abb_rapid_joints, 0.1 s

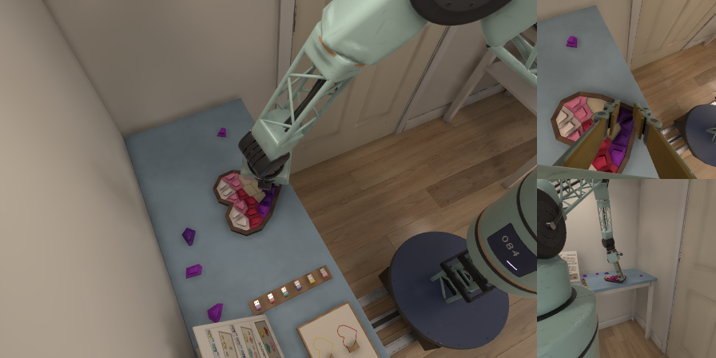R joints 31 53 105 -44 30 132, 619 -495 46, -19 -29 -94, -84 54 0, 34. Torso joints 202. Base. Camera 860 -7 986, -22 -45 -87, -90 43 1
MoveAbsJ [31.4,53.2,105.0,-43.9,29.7,131.5], vmax, fine, tool0;
g_MoveTo 33.7;
Set_torso [201.5];
Set_base [0.0,0.0,0.0];

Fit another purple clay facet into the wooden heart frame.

MoveAbsJ [31.4,53.2,105.0,-43.8,29.8,131.4], vmax, fine, tool0;
g_MoveTo 40.0;
Set_base [0.2,0.0,0.0];
